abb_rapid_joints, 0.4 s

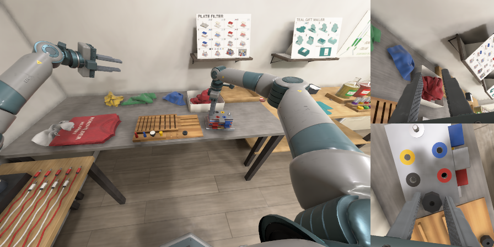R joints 92 43 -97 63 -86 85 150, 739 -422 117, 0 0 -100, -77 64 0, 42. L joints 87 27 -61 61 -78 48 -136, 906 92 416, 57 -74 -35, -3 -45 89, 34. Torso joints 681. Base. Head -18 41. Camera 138 -27 614, 72 -24 -66, -31 -95 0
T_ROB_R: MoveAbsJ [92.1,42.7,-97.3,63.1,-86.1,85.1,150.2], vmax, fine, tool0;
T_ROB_R: g_MoveTo 41.7;
T_ROB_L: MoveAbsJ [86.7,27.5,-60.5,61.5,-78.5,48.4,-135.6], vmax, fine, tool0;
T_ROB_L: g_MoveTo 34.3;
Set_torso [681.1];
Set_base [0.0,0.0,0.0];
Set_head [-18.3,40.8];

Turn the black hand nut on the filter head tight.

T_ROB_R: MoveAbsJ [91.2,42.8,-95.7,62.9,-87.0,85.7,89.2], vmax, fine, tool0;
Set_base [-0.1,0.0,0.0];
